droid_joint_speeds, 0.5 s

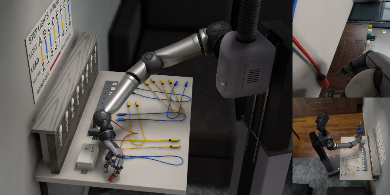R joints 70 15 78 48 -32 -51 -146, 556 70 33, 42 45 -79, -69 72 4, 16, tips 12 20 105, 13 59 106, 5 37 62, -9 34 55. Torso joints 832. Base. Camera 782 1289 1213, -23 -79 -57, -96 27 2

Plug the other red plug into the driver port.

[-0.09, -0.13, 0.03, -0.27, 0.03, -0.14, -0.14, 0.80, 0.000, 0.000, 0.000, 0.000, 0.000, 0.000, 0.000, 0.000, 0.000, 0.000, 0.000, 0.000, 0.000, 0.000, 0.000, 0.000]
